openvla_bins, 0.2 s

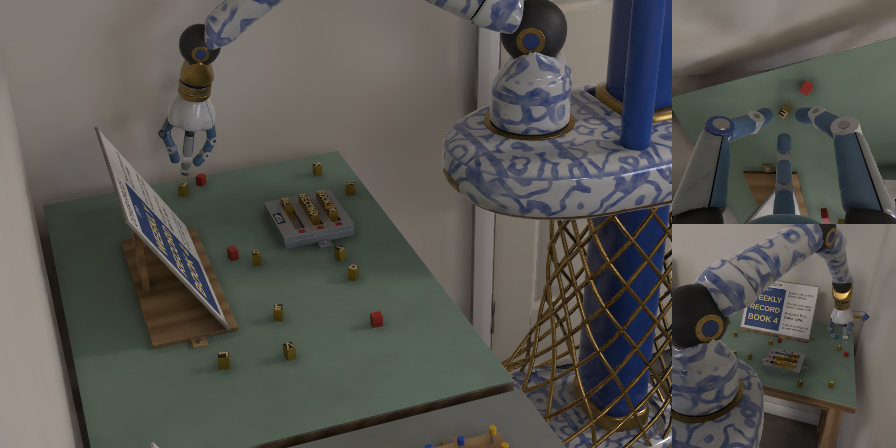R -287 -120 2086, -18 79 59, 88 40 -27, 30, tips 0 -23 147, 20 11 147, -20 12 147. Base. Camera 990, -5 -87 -50

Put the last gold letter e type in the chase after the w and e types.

128 128 128 128 128 128 54 128 128 128 128 128 128 128 128 128 136 126 128
